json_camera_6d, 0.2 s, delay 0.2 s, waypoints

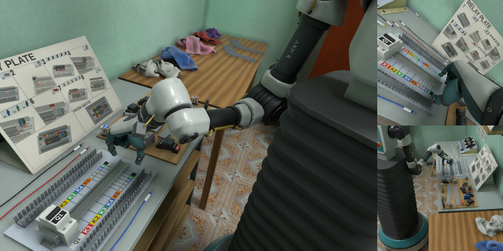R -164 80 627, -12 82 56, -94 -28 21, 37, tips 15 11 124, 15 82 125, 6 43 74, -10 40 66, -21 40 59. Base. Camera 1322, 11 -81 -57
{"arm": {"position": [-0.164, 0.080, 0.627], "rotation": [-0.332, 0.499, -0.800, -0.935, -0.285, 0.210], "gripper": 0.037, "thumb": [0.015, 0.011, 0.124], "index": [0.015, 0.082, 0.125], "middle": [0.006, 0.043, 0.074], "ring": [-0.010, 0.040, 0.066], "little": [-0.021, 0.040, 0.059]}, "base": [0.000, 0.000, 0.000]}

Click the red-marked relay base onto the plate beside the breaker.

{"arm": {"position": [-0.127, 0.053, 0.673], "rotation": [-0.371, 0.486, -0.791, -0.920, -0.306, 0.244], "gripper": 0.036, "thumb": [0.014, 0.010, 0.124], "index": [0.014, 0.083, 0.125], "middle": [0.006, 0.043, 0.074], "ring": [-0.010, 0.040, 0.066], "little": [-0.021, 0.039, 0.059]}, "base": [0.000, 0.000, 0.001]}
